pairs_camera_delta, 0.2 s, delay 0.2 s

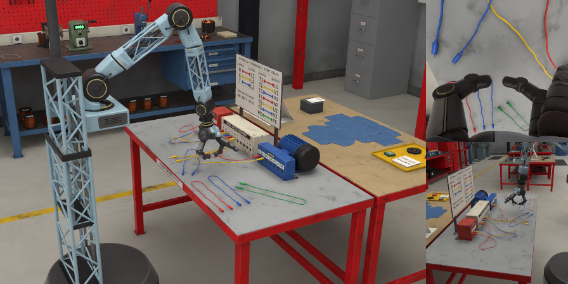R -3 76 2823, 13 91 40, 90 -28 34, 20, tips 0 -23 158, 30 122 159, 0 21 160, -30 125 157. Camera 1222, 0 -93 -38

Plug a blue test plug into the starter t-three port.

position x=-80 y=+13 z=-9 rotation rx=+0.6 ry=+29.3 rz=+17.5 grip=-1 thumb thumb_x=+0 thumb_y=+0 thumb_z=+0 index index_x=+0 index_y=+3 index_z=-3 middle middle_x=+0 middle_y=+0 middle_z=+0 ring ring_x=+0 ring_y=+0 ring_z=+0
